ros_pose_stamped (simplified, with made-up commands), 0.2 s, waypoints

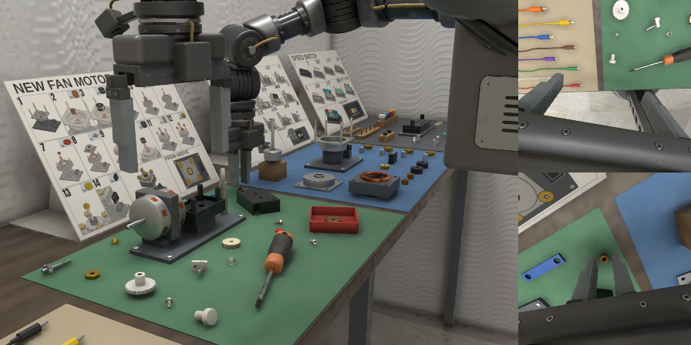R 603 -217 29, 0 0 -100, -29 -96 0, 21. L 390 291 221, 0 -1 -100, -30 -95 1, 110. Base. Camera 57 739 345, 45 -86 -26, -89 -46 -1
right_pose: {position: {x: 0.6029, y: -0.2168, z: 0.0292}, orientation: {x: 0.989, y: -0.148, z: 0.001, w: 0.002}}
right_gripper: {position: 0.0213}
left_pose: {position: {x: 0.3898, y: 0.2913, z: 0.2206}, orientation: {x: 0.988, y: -0.151, z: -0.002, w: 0.003}}
left_gripper: {position: 0.1100}
base: {forward: 0.0000, left: 0.0000, turn_left: 0.000}

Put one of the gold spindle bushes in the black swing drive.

right_pose: {position: {x: 0.6031, y: -0.2167, z: 0.0170}, orientation: {x: 0.989, y: -0.147, z: 0.002, w: 0.002}}
left_pose: {position: {x: 0.3900, y: 0.2911, z: 0.2207}, orientation: {x: 0.988, y: -0.151, z: -0.002, w: 0.003}}
